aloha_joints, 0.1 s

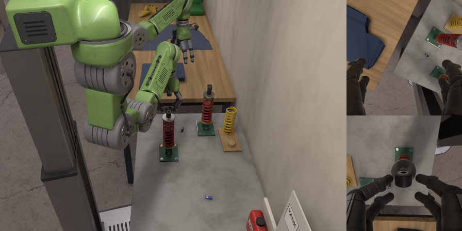R joints -55 -10 63 58 58 -145 -57, 322 152 270, 0 -1 -100, -99 16 0, 38, tips 18 -27 147, 18 28 146, -18 27 147, -18 -27 146. L joints 32 -6 96 18 128 138 -161, 465 440 359, 0 0 -100, 23 -97 0, 126, tips 18 74 147, 18 -74 147, -18 -74 147, -18 74 147. Torso joints 818. Base. Camera 71 -832 1038, 21 75 -63, 96 -26 1
[0.561, -0.105, 1.672, 0.315, 2.229, 2.404, -2.817, 1.00, 0.018, 0.074, 0.147, 0.018, -0.074, 0.147, -0.018, -0.074, 0.147, -0.018, 0.074, 0.147, -0.967, -0.174, 1.096, 1.018, 1.010, -2.533, -1.001, 0.30, 0.018, -0.027, 0.147, 0.018, 0.028, 0.146, -0.018, 0.027, 0.147, -0.018, -0.027, 0.146, 0.818, 0.000, 0.000, 0.000]

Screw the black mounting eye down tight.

[0.561, -0.106, 1.673, 0.316, 2.229, 2.404, -2.818, 1.00, 0.018, 0.074, 0.147, 0.018, -0.074, 0.147, -0.018, -0.074, 0.147, -0.018, 0.074, 0.147, -0.971, -0.177, 1.096, 1.024, 1.000, -2.530, -0.994, 0.14, 0.018, -0.014, 0.147, 0.018, 0.016, 0.146, -0.018, 0.015, 0.147, -0.018, -0.016, 0.146, 0.818, 0.000, 0.000, 0.000]
